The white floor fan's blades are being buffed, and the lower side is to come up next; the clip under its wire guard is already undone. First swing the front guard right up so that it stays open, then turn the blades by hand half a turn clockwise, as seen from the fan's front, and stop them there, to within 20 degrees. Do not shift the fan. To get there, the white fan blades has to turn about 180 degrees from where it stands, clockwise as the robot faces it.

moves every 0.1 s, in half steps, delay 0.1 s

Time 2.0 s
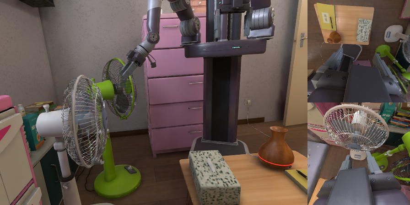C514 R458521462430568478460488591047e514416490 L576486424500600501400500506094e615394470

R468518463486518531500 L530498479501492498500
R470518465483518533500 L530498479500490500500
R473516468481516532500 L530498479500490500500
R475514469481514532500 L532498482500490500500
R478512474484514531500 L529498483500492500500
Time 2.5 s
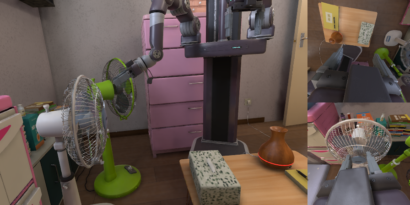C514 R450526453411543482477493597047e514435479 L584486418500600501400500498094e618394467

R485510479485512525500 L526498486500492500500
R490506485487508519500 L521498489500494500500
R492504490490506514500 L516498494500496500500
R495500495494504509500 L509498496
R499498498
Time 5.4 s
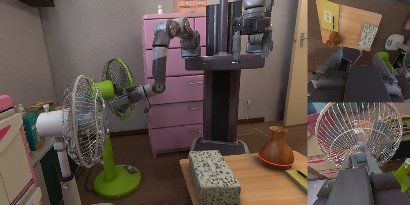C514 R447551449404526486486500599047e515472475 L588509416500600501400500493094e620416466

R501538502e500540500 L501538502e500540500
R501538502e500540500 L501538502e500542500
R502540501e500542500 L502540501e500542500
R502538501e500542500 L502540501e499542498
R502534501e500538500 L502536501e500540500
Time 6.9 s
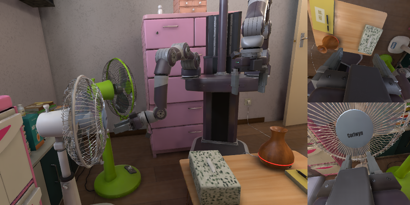C514 R447583449404526486486500599047e515504475 L588541416500600501400500493094e620448466

R502540501e500542500 L502540501e498542499
R500538500e500542500 L501540502e498540499
R502536501e500540500 L501538502e498540499
R501534502e500538500 L502536501e500540500
R502536501e500540500 L502538501e498542499
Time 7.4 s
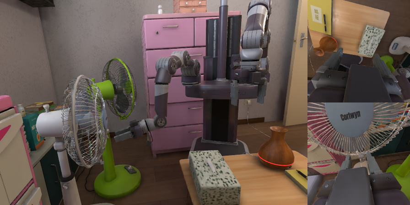C514 R447594449404526486486500599047e515514475 L588551416500600501400500493094e620459466

R500538500e500542500 L500538500e498542499
R500538500e500542500 L499538502e498542499
R501538502e500542500 L501540502e500542500
R502540501e500542500 L502540501e500542500
R502538501e500542500 L502538501e500542500
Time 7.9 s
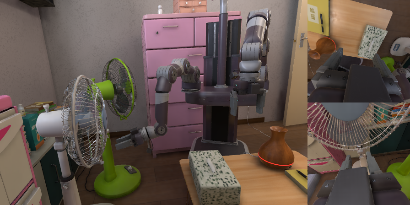C514 R447604449404526486486500599047e515525475 L588562416500600501400500493094e620470466

R500538500e500542500 L502540501e498542499
R501536502e500540500 L502538501e500540500
R502532501e500534500 L502532501e500538500
R502522501e500526500 L502524501e501534502
R500516500e500520500 L501516502e501524502
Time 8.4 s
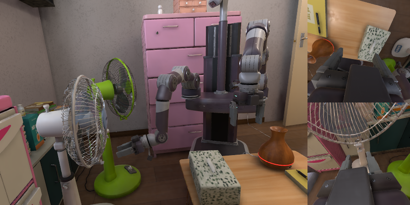C514 R447614449404526486485500599047e515534475 L588572416500600501400500493094e621480466

L499508502e500514500
hold
R501500502
L502500501
hold
hold
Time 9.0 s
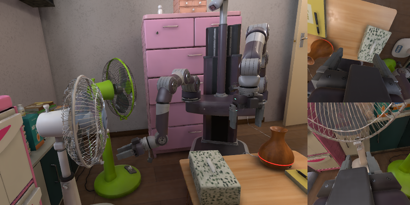C514 R447616449404526486486500599047e515535475 L588573416500600501400500493094e621481466

R486502498
R470504496
R453506496
R446506494
R439506494
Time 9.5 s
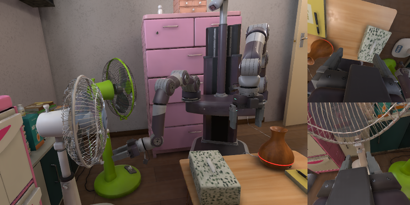C514 R438617448404526486486500599047e510539477 L588573416500600501400500493094e621481466

R439504494
R446502492
R456500493
R466498495
R474498497
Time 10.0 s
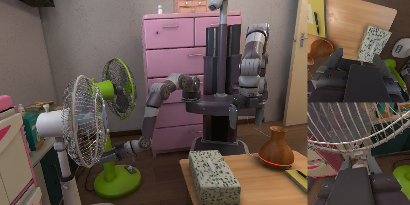C514 R425619446404526486486500599047e505544480 L588573416500600501400500493094e621481466

R484498498
R492498500
hold
R500496500
R500496500500500500496
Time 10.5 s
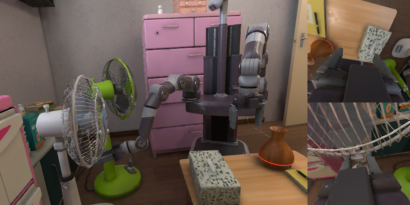C514 R422619446404526486486500599047e504546481 L588573416500600501400500493094e621481466

hold
R500498500500500500496
hold
R500496500500500500496
hold
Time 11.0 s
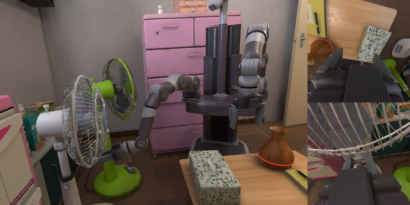C514 R422619446405526486486500599035e504546481 L588573416500600501400500493094e621481466

R501496502500500500496
hold
R502498501500500500496
hold
hold
hold
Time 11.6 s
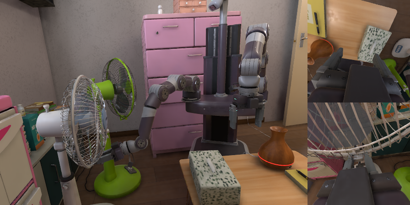C514 R422619446405526486486500599035e504546481 L588573416500600501400500493094e621481466

R514496504
R528496505
R542494507
R554490508
R570486510502500501500
R581482513502500499500
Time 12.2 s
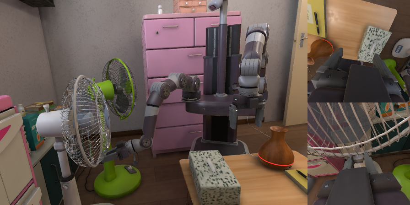C514 R431618447405527486485501599035e508539478 L588573416500600501400500493094e621481466

R595474515
R606466515504500499500
R608460514
R608454514504500499500
R606448515
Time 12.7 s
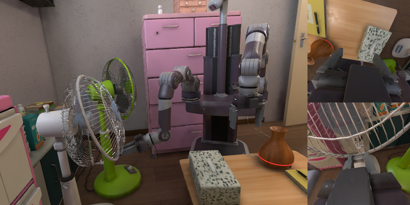C514 R457610451406530486486502599034e523525473 L588573416500600501400500493094e621481466

R602442514504498499505
R600436514
R596432513504498499500
R592426512
R588422511506498500500
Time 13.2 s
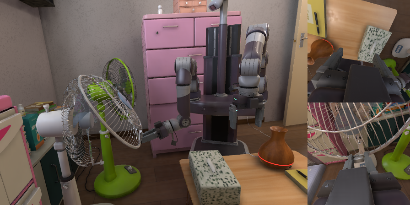C514 R482595455406533487487502599034e543506475 L588573416500600501400500493094e620481466

R584416510
R580410511502498499500
R574406509
R568402508502498499500
R562400506
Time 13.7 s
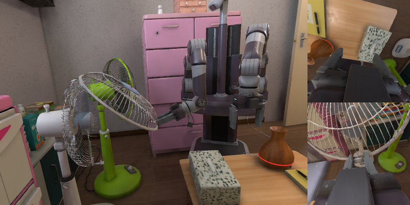C514 R503573458407535487487500599033e559485490 L588573416500600501400500493094e621481466

R557396505501498498500
R550392505501498498505
R546388506
R538386504500498500500
R531384502501498498505
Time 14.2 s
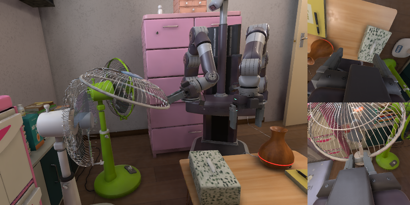C514 R516546460408537487486499599030e562470513 L588573416500600501400500493094e621481466

R524380502498500499500
R518378503498500501500
R510378501498500501500
R504380501
R498380501497500503500
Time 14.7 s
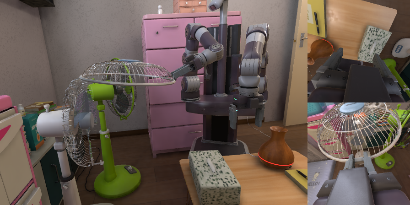C514 R521516460410541487485499599030e559465530 L588573416500600501400500493094e621481466

R492378500497500503500
R484380498498500501500
R480382497
R478396498497500503500
R478414498
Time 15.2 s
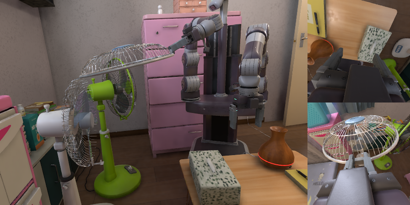C514 R517486460411544487485499599030e558465534 L588573416500600501400500493094e621481466

R482436499497500503500
R488454499
R494472500
hold
hold
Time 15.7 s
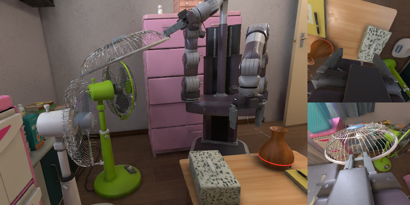C514 R514475459411544487485499599030e558465533 L588573416500600501400500493094e621481466

hold
R502498501497500503516
hold
hold
R502498501
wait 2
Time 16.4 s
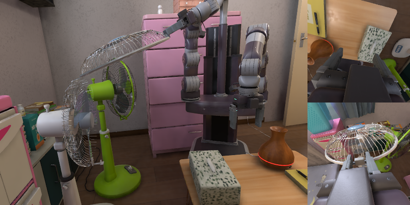C514 R514475459411543487485500599046e558465533 L588573416500600501400500493094e621481466

hold
hold
R510500503
R521506506499500502500
R531518506500500506500
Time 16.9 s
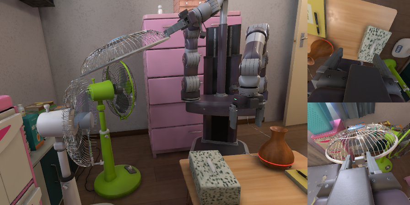C514 R516475459410542487485500599046e558465533 L588573416500600501400500493094e620481466

R537536508499500510500
R531558506498500514500
R518582503497500520500
R500596500496502524500
R484598500496502524500
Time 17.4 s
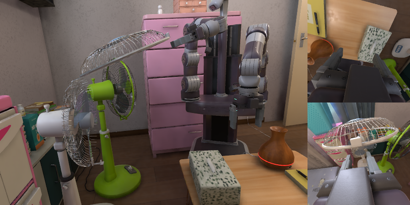C514 R521492460405527486486500599046e559465533 L588573416500600501400500493094e620481466

R469596498498500522500
R462594496501498521500
R454590494503498519500
R448588494506500518500
R442584493509500515500
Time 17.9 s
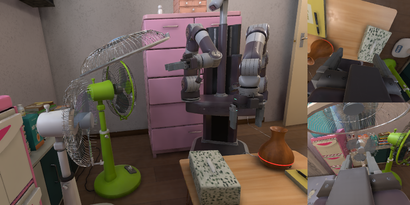C514 R510517458401508486485496599046e561468519 L588573416500600501400500493094e621481466

R436582491511500513500
R432578490511500511500
R428576491513500507500
R424574490513500506500e458542425
R420570489514498504500e448542430 Le499500498
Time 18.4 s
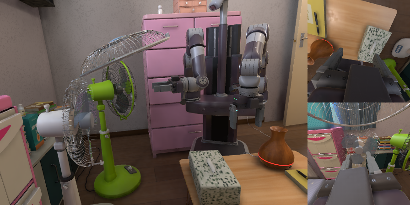C514 R492538456401500486486484598046e554478498 L588573416500600501400500493094e621481466

R416566488514498502500
R412562487512500501500
R410556487512500503500
R407552486514500502500
R405548485512500501500
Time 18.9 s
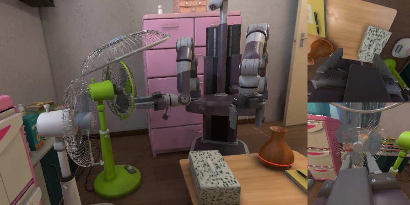C514 R469555452401500486486472595046e537491486 L588573416500600501400500493094e621481466

R402542487510498503500
R400536486510498503500
R398530486508500502500
R396524485506500502500
R394518485
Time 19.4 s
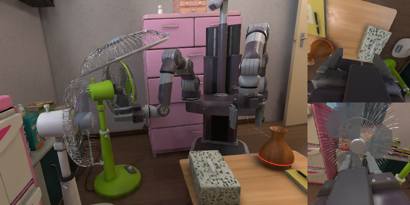C514 R443565449401500486487465593046e520504483 L588573416500600501400500493094e621481466

R404510487504498501500
R424500490
R448494493
R466492495
R478492496
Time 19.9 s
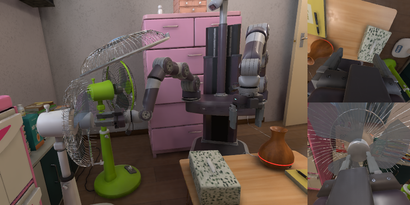C514 R426567446401500485486463592046e510511485 L588573416500600501400500493094e621481466

R486494498
hold
hold
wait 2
R500496500
hold
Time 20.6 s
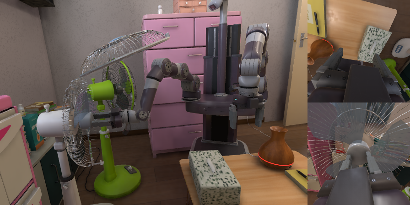C514 R424567446401500485486463592046e510512485 L588573416500600501400500493094e621481466

R498494499
R498494501
R498496501
R498498499
R498498499498500499500
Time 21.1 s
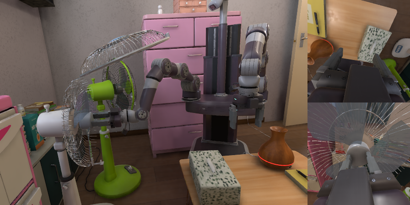C514 R423567446401500485486463592046e509512485 L588573416500600501400500493094e621481466

R498498501488500499500
R498498501476500496500
R498498501460500494500
R498498499446500492500
R498496499432500490500
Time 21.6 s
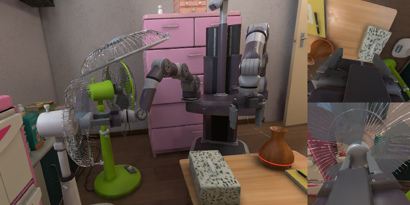C514 R423567446401500486486489598046e509513485 L588573416500600501400500493094e621481466

R498496499421500487500
R496496501411500485500
R498496501403500485500
R498496501401500484500
R498498499401500484500
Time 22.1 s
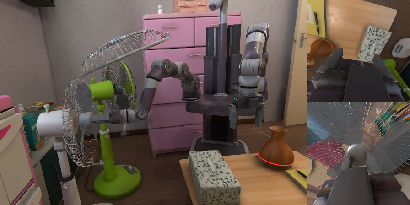C514 R423567446401501485489565576046e510513486 L588573416500600501400500493094e621481466

R496496499399500484500
R498496501399500484500
R498496501399500484500
R498496501401500484500
R498494499401500484500
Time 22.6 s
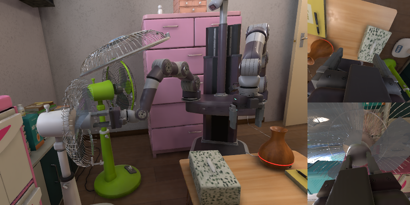C514 R423567446401501485502600496046e510513486 L588573416500600501400500493094e621481466

R498494499400500486500
R498494499404500487500
R498496499410500487500
R498496499419500487500
R496496501430498490500
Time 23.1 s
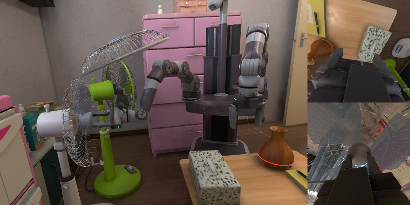C514 R423567446401501485512564424046e510514487 L588573416500600501400500493094e621481466

R498496501440498492500
R498496501452500494500
R498496499464500495500
R498496499474500495500
R498496499485498496500
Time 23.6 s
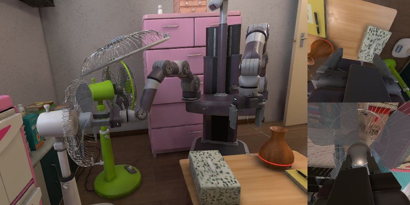C514 R423567446401500485514529405046e511514487 L588573416500600501400500493094e621481466

R498498499494498498500
hold
hold
R510498503
R524498504500500500540
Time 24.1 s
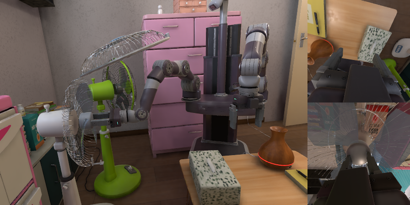C514 R423567446401500485515526405046e511514487 L588573416500600501400500493094e621481466

R544496507500500500540
R560496510500500500540
R574496511500500500512
R577496512
R574496511
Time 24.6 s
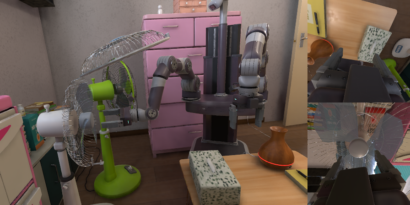C514 R439567448401501484515526405094e519508486 L588573416500600501400500493094e620481466

R563498511
R545498508
R530498506
R515500504
R506498502
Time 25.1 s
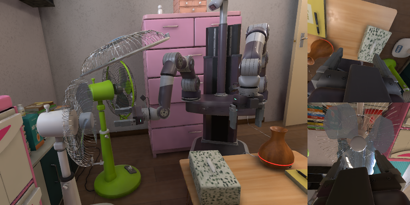C514 R449567450401501485515526405094e524506485 L588573416500600501400500493094e620481466

R502496501
hold
hold
hold
hold
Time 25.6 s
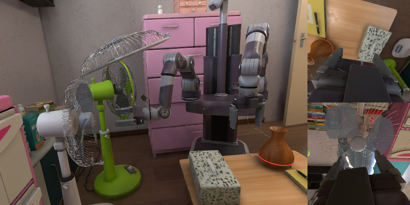C514 R449567449401500485515526405094e525506485 L588573416500600501400500493094e621481466

hold
hold
hold
hold
hold
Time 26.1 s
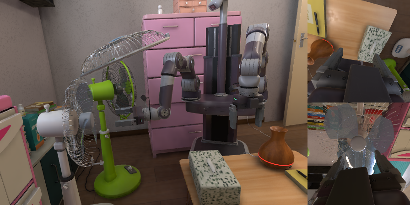C514 R449567449401500485515526405094e525506485 L588573416500600501400500493094e621481466

done
